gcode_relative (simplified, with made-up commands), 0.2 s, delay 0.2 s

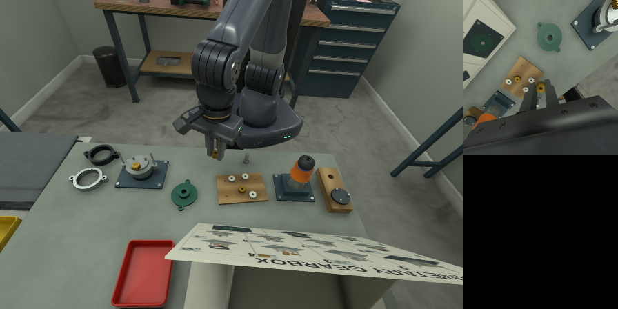R 308 -256 129, 1 0 -100, -76 -65 -1, 18. Base. Camera 639 -370 522, -60 29 -75, 36 93 7

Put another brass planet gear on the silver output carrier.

G91 G1 X-26.5 Y-50.1 Z0.7 A0.1 B0.1 C-11.1 S9.2
